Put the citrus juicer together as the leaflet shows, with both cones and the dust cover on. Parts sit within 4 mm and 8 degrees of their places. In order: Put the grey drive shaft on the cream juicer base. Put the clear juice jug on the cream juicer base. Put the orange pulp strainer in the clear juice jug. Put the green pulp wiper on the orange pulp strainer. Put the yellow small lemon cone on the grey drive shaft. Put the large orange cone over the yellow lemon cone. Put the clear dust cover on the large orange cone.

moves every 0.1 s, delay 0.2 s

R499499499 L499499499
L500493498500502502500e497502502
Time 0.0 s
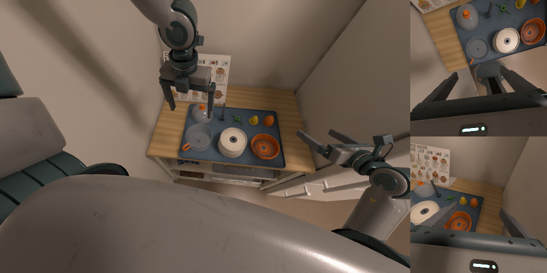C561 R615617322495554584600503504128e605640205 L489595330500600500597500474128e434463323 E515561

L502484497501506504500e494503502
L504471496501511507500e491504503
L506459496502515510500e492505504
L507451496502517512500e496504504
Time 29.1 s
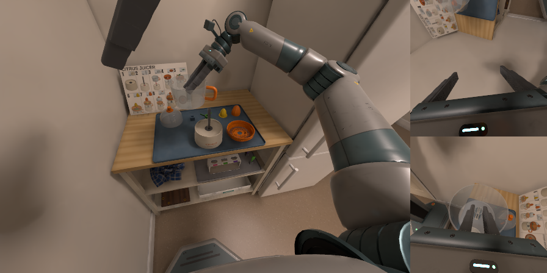C545 R487563378435570471459500591024e593540345 L466502312431568524525554420128e436449259 E488545

R539514504500475499500
R536512503500477499500
R529510502501482499500
R520507501501487499500
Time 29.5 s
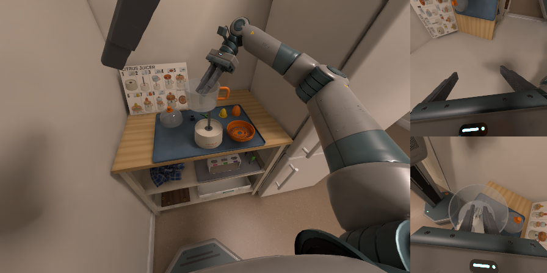C545 R500567379446570454435500576024e588543347 L466502312431568524525554420128e436449259 E488545

hold
R504501499
hold
hold
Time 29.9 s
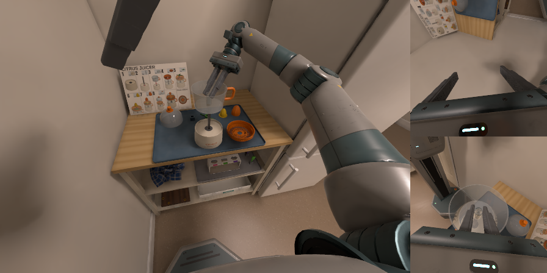C545 R505569380452571448427500568024e586543348 L466502312431568524525554420128e436449259 E488545

hold
hold
hold
R498499498
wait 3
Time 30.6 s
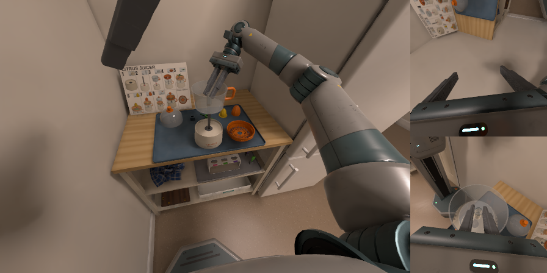C545 R505569380452571448427500568024e586543348 L466502312431568524525554420128e436449259 E488545

hold
R500504499499500500500
R500510499
R500514498
R500514498e502505499
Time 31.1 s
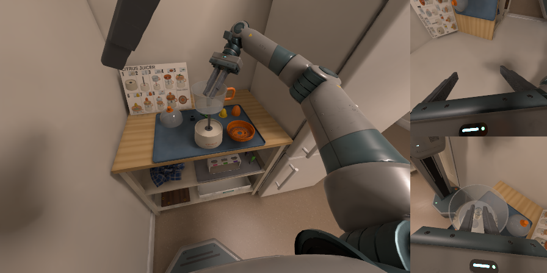C545 R505571380452570448427501568024e585544348 L466502312431568524525554420128e436449259 E488545

R500509498e501504499
Re499501500
hold
hold
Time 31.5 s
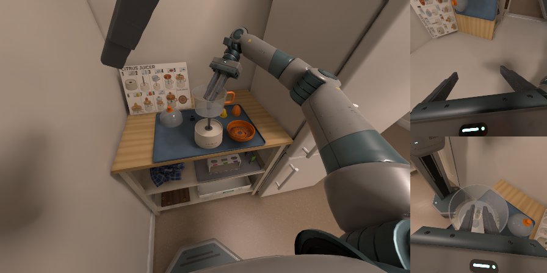C545 R506574380452570448427501568024e587545347 L466501312431568524525554420128e436449259 E488545

hold
hold
R499510499
R499522499
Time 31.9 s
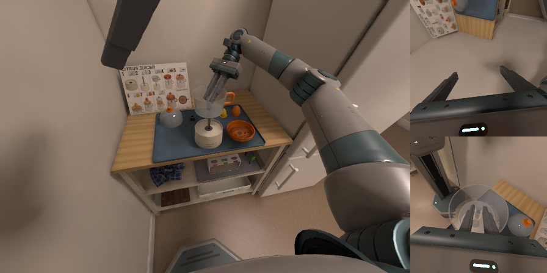C545 R506575380452570448427501568024e587546347 L466502312431568524525554420128e436449259 E488545

R499537499
R500545499
R500550498
R500549498500501500500
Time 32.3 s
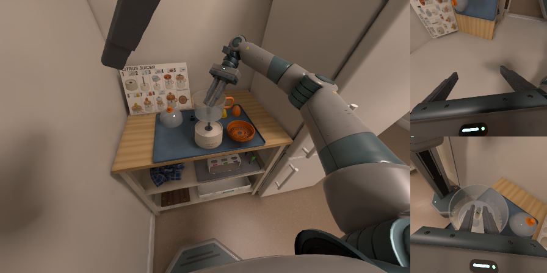C545 R505585380452570447427501568024e587551347 L466502312431568524525554420128e436449259 E488545

R500541498
R500531499
R499522499
R499517499
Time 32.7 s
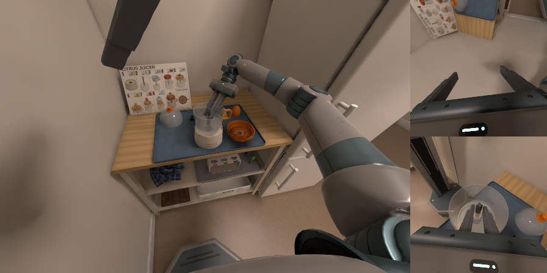C545 R506599380451570448427501569024e588559346 L466502312431568524525554420128e436449259 E488545

R499511498
hold
hold
hold
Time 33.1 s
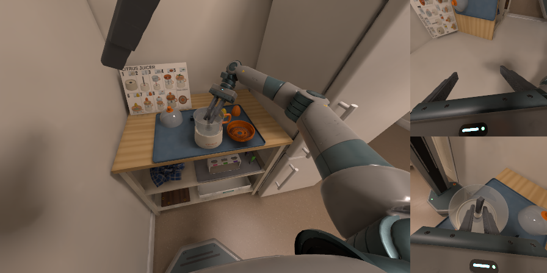C545 R505604380451570448428501569024e588561346 L466502312431568524525554420128e436449259 E488545

R500500499500500500518
hold
hold
hold
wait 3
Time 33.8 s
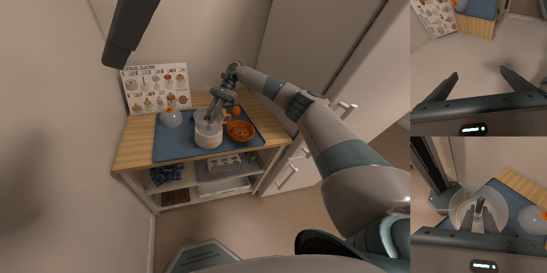C545 R506604380451570448427500569036e589562346 L466502312431568524525554420128e436449259 E488545

hold
hold
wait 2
R501486501
R504472504
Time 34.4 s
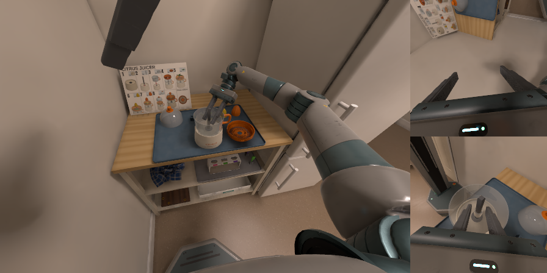C545 R506604380451570448427501569042e589562346 L466502312431568524525554420128e436449259 E488545

R508454507500501500500e496474504
R512445508500503500500e500470503
R516446505500509500500e518473496
R519454501500516500500e536481489
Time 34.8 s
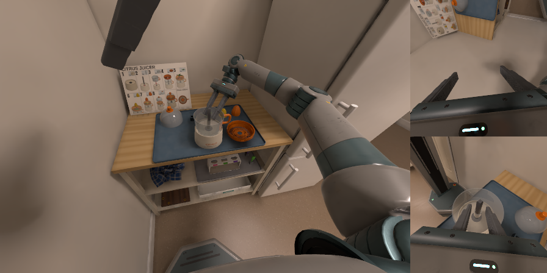C545 R507595382451570448428501569042e588558346 L466502312431568524525554420128e436449259 E488545

R521464496500521500500e548487484
R522471494500523500500
R521474492500523501500
R521477492500524501500
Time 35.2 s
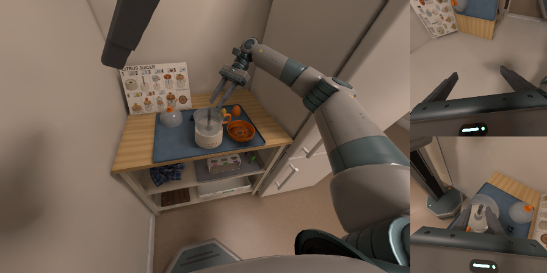C545 R515580382442571460443501582042e603549342 L466502312431568524525554420128e436449259 E488545

R521482492500524501500
R522489493500524501500
R522499493500524500500
R523509493500524500500
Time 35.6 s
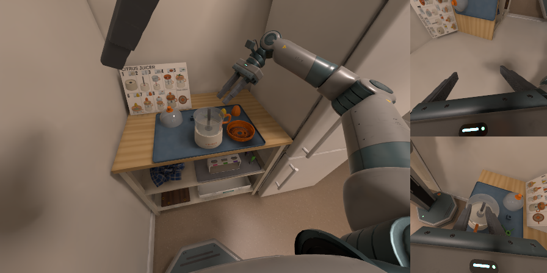C545 R521574381434570475465500594042e616548335 L466502312431568524525554420128e436449259 E488545

R522521492499524501500
R523531492500523501500
R523542493500523501500
R524550493500524500500e536512460
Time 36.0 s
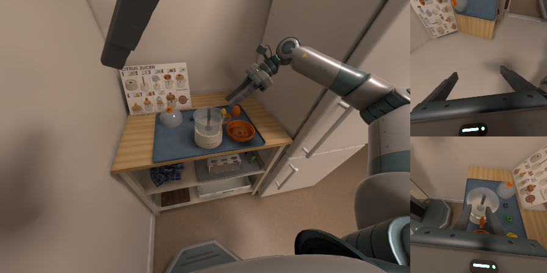C545 R529580379429570496495500600042e634550321 L466502312431568524525554420128e436449259 E488545

R524557493500524500500e533512460
R525560493500524500500e529511462
R525561492500523500500e525510465
R524559492500522500500
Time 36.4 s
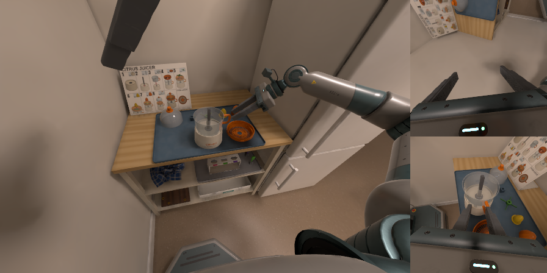C545 R536595377430570513518500598042e643554311 L466502312431568524525554420128e436449259 E488545

R520548493500519501500
R515537494500514501500
R508521496501509500500
R504510497
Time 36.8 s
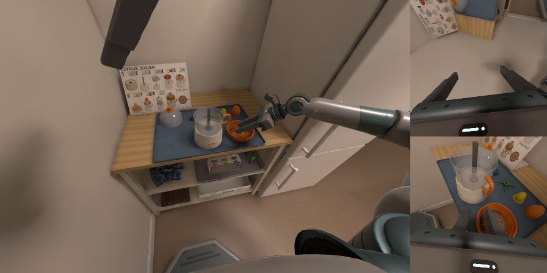C545 R544615375435570530543501590042e651557299 L466502312431568524525554420128e435449259 E488545

hold
R500500499500500500500
R499499499
hold
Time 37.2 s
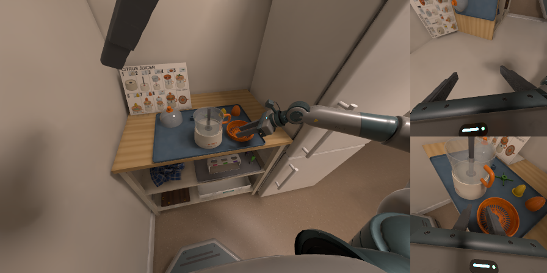C545 R545617375436570533546500589042e652557297 L466502312431568524525554420128e436449259 E488545

hold
R497506500500500500492
R495513502
R493521503
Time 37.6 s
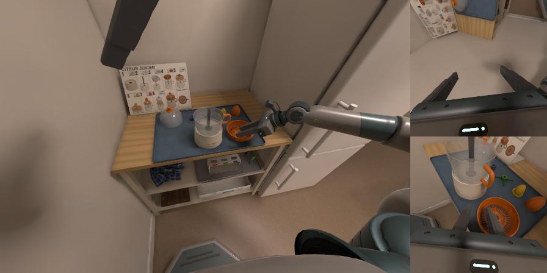C545 R545618375436569533546500589042e652558298 L466502312431568524525554420128e436449259 E488545

R493523503
R494522502500500499500
R494517502
R496511501
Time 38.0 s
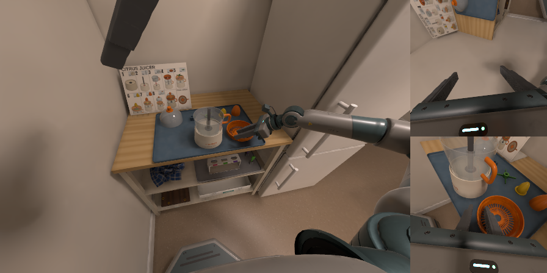C545 R543625376436569533546500589034e650561300 L466502312431568524525554420128e436449259 E488545

hold
hold
hold
hold
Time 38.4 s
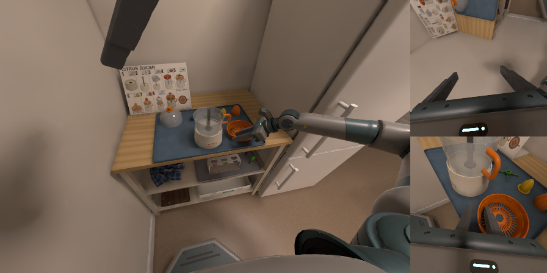C545 R542628377436570533546500589034e649562301 L466502312431568524525554420128e436449259 E488545

R499499499500500500466
hold
hold
hold
R501492499
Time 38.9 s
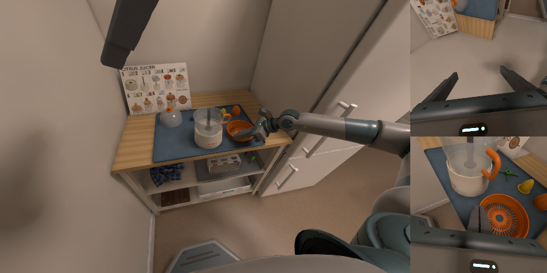C545 R542628377436570533546500589002e649562302 L466502312431568524525554420128e436449259 E488545

R504480499502500499500
R508463500503500499500
R512448500505500498500
R513438501505501497500
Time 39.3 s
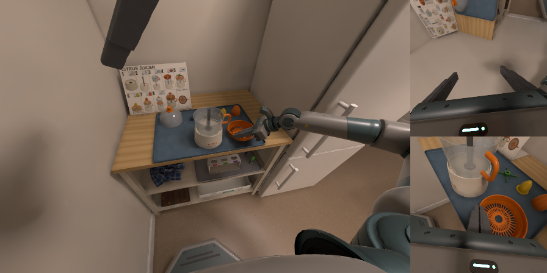C545 R543625377437570533546499589002e649561301 L466502312431568524525554420128e436449259 E488545

R511433501505501497500e508478490
R508431501504503498500e505477494
R503430502503504498500e502481498
R499430502502506499500e499483504
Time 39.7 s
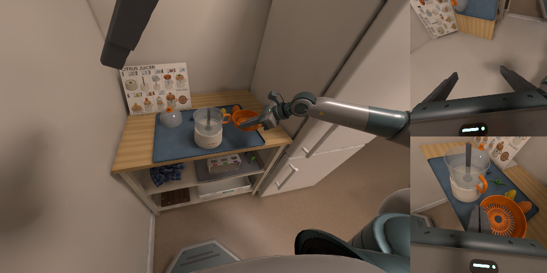C545 R547603378439570538547493588002e653553297 L466502312431568524525554420128e436449259 E488545

R494430501501507499500e494483510
R484434500501508500500
R471441498501509500500
R456456495501509500500
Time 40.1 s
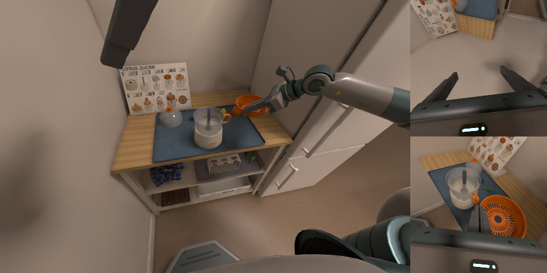C545 R546581378443570544554491584002e651548299 L466502312431568524525554420128e435449259 E488545

R444472492500509500500
R437487490500508500500e459489550
R434496489500508500500e453491552
R433501488501508500500e447491552
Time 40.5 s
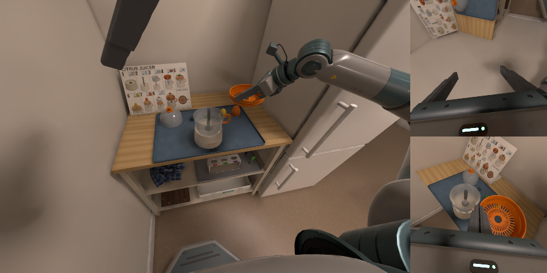C545 R531570377448570549562491578002e642543313 L466502312431568524525554420128e436449259 E488545

R433504488501507500500e441492551
R433504488501507501500e438493548
R434504488501507501500e433493545
R441504489501506500500
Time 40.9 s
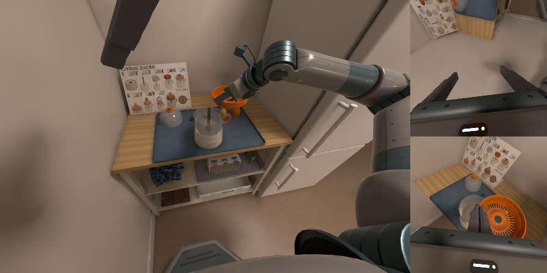C545 R512571374452570553567490573002e629541325 L466502312431568524525554420128e436449259 E488545

R452503491501505500500
R467502493
R482500495500502500500
R493500497
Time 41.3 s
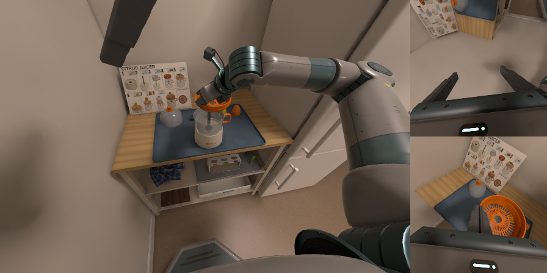C545 R493572371456569557573490568002e606538340 L466501312431568524525554420128e437449259 E488545

hold
hold
hold
R499509500500500501500
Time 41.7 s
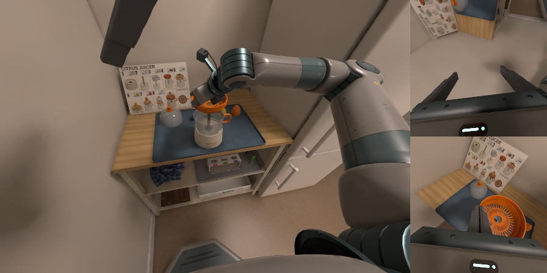C545 R491572371456570557573491568002e603538341 L466501312431568524525554420128e436449259 E488545

R499521501500500502500
R500532501
R500537500e504525500 Le500500502
R500534499
R499528498
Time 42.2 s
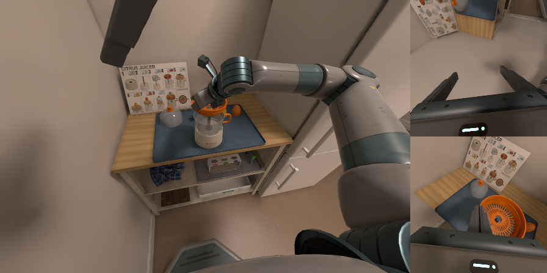C545 R491579371455569557573492568002e605544341 L466501312431568524525554420128e436449259 E488545

R499522498
R499518498
hold
hold
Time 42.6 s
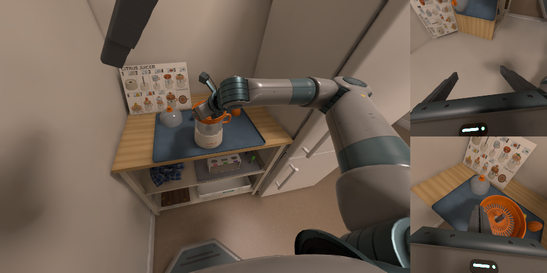C545 R491589371455569557573492568002e605550341 L466501312431568524525554420128e436449259 E488545

R499500499
hold
R499500499
hold
R499500499500500500528
hold
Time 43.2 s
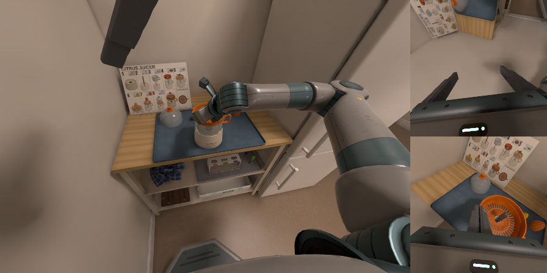C545 R491591371455569557573492568002e605551341 L466501312431568524525554420128e436449259 E488545

hold
hold
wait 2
R504486494500500500524
R508474494500499500500
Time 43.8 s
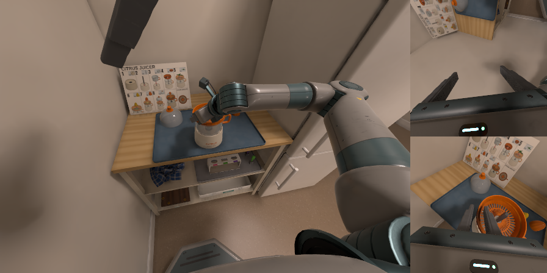C545 R491591371455569557573492568030e605551341 L466501312431568524525554420128e436449259 E488545

R514466506500496500500
R517469524499492501500e530482484
R517477545499488502500
R515487558499486503500
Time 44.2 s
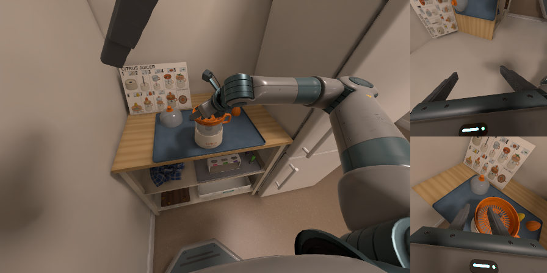C545 R495583373453569555571492570054e610546339 L466501312431568524525554420128e436449259 E488545

R514494565500485503500
R513497567500485503500
R513498568500485503500
R513499567500485503500
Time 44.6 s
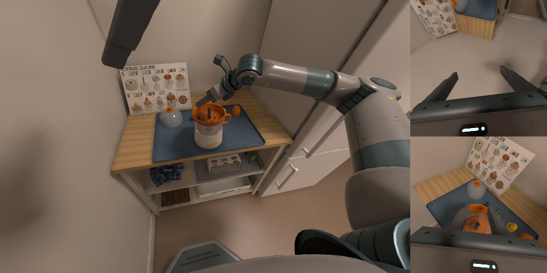C545 R500581393443569545558495581054e617547334 L466502312431568524525554420128e436449259 E488545

R513505566500485503500
R512513563500485503500
R511528556500486503500
R509541547500487503500
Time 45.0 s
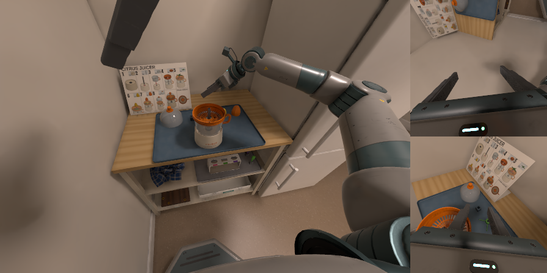C545 R504582415434567533544498590054e612551337 L466502312431568524525554420128e436449259 E488545

R506555534501489502500
R504563522501491502500
R502568512501492501500
R501568506500494501500
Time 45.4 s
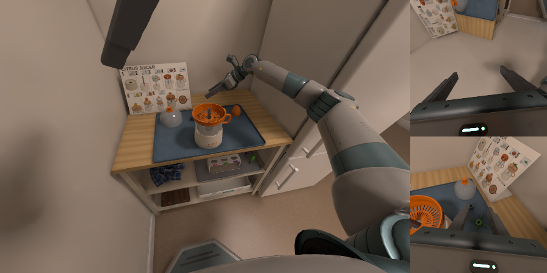C545 R507597428428565523531500595054e602562341 L466502312431568524525554420128e436449259 E488545

R500558503500495500500
R499545500
R499526500
hold
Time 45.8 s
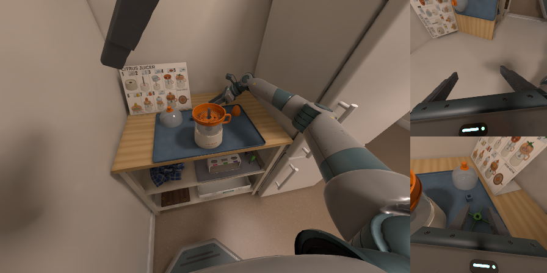C545 R507618430426565518524501597054e596572341 L466502312431568524525554420128e436449259 E488545

hold
hold
R500499498
hold
R499503499
